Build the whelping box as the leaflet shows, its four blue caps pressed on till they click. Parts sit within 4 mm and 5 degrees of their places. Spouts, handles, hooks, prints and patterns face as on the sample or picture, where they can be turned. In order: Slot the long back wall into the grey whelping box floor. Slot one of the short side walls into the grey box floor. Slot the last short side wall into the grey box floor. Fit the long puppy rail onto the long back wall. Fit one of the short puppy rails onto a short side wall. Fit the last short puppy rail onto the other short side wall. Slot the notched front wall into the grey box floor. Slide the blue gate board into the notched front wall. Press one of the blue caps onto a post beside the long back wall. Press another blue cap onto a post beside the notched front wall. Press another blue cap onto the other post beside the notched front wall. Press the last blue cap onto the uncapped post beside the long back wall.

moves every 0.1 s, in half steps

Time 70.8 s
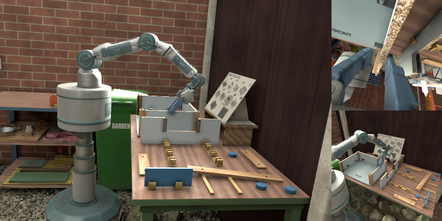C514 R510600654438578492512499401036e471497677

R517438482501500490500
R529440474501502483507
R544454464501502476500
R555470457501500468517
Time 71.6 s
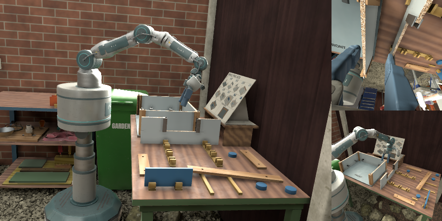C514 R528586640467594493510496401063e465487670

R565482450498500461500
R565482450498500461500
R567482449495500460500
R565480450495500460500
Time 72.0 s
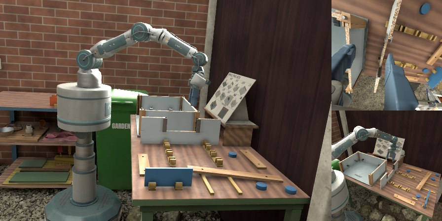C514 R542583629493599492508493401072e462485666

R565480450495500460500
R565480450495500460500
R567482449495500460500
R567482449495500460500
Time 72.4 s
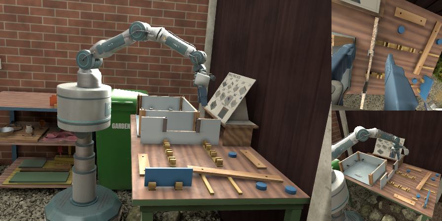C514 R558579617523597489505487401072e460485661

R567480449495500460500
R565478450494500461500
R557480456493502464500
R548484464494502468500
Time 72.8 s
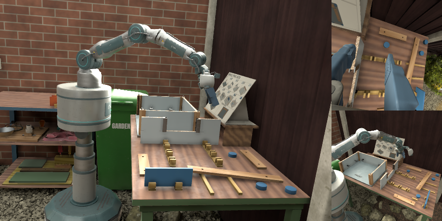C514 R570576607544589486502484401072e459488657

R536488474496500476500
R522490483497500485500
R510494493499500491500
hold
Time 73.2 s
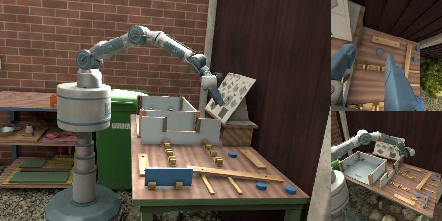C514 R577574601557581484498482402072e460490655

hold
hold
hold
hold
B501494500
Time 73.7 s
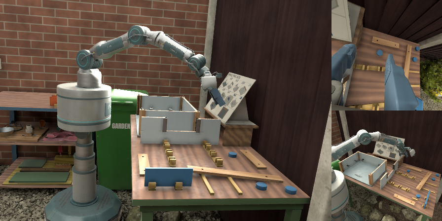C514 R577574601557580484498482402072e459490655

B502484500
B504471500
B506460500
B507450500
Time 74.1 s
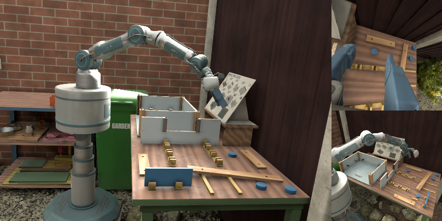C514 R578574589557580484498481402072e460490644

B508442501
B509436501
B509432500
B509431500
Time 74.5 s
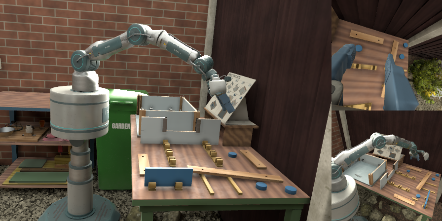C514 R581574562557580484498482402072e463490619

B509433500
B509437500
B508443500
B507450500
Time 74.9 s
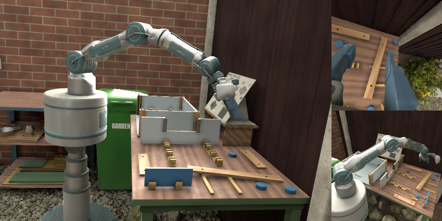C514 R583574537557580484498482402072e465490593

B505460500
B504471500
B502484500
hold
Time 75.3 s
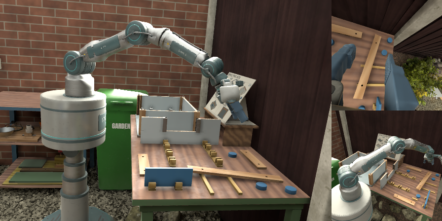C514 R584574526557580484498482402072e466489580

hold
hold
hold
hold
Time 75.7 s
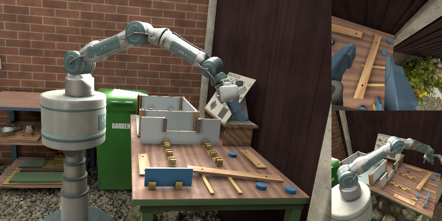C514 R584574527557580484498482402072e466490580

hold
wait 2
R497502502
R497512502e503526498
R497526502e503540498
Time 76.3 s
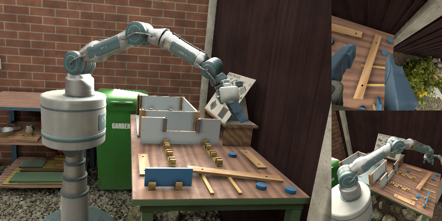C514 R584575527557580484498482402072e466491580

R497538502e504552499
R498544501e506556498
R497550502e506558498
R498546504e506556498
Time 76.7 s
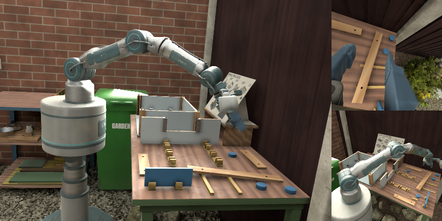C514 R584585527557581484498482402072e467500579

R498540504e504554499
R497540502e504554499
R497542502e503556498
R497542502e503556498
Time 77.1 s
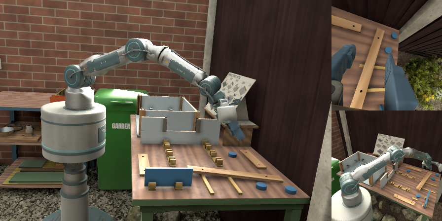C514 R584595527557580484498482402072e467510579

R498540501e504556499
R498540501e504554499
R497538502e504552499
R498540504e504554499
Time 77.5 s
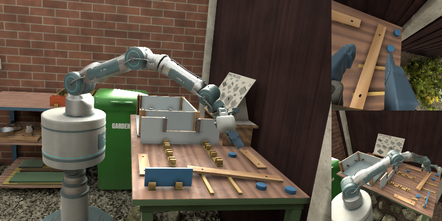C514 R584604527557580484498482402072e467519579

R498542504e504556499
R497542502e504556499
R498542501e503556498
R498538501e503554498
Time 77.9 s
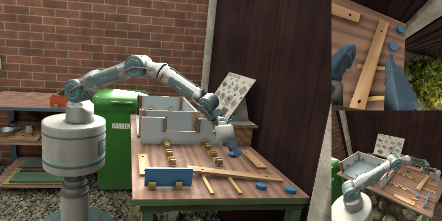C514 R584613527557580484498482402072e467528579

R497536502e504552499
R497528502e502548499
R497518502e502538499
hold
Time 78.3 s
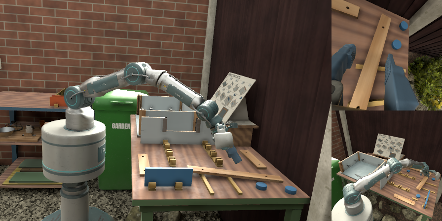C514 R584620527557580484498482402072e466536580

hold
hold
hold
hold
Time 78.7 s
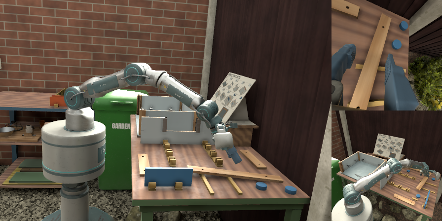C514 R584620527557580484498482402072e466536580

R499506503
R498514501
R500520500
R500520500
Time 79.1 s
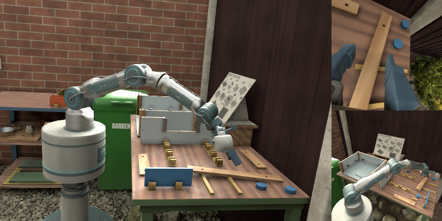C514 R584623527557581484498482402072e467538579

R498520501
R498516501
R498508501
hold
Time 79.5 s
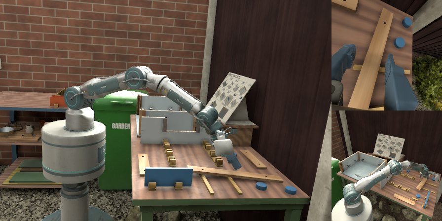C514 R584627526557580484498482402072e468540579

hold
hold
R499502503498500501497
R503510505498500501490
R506520506
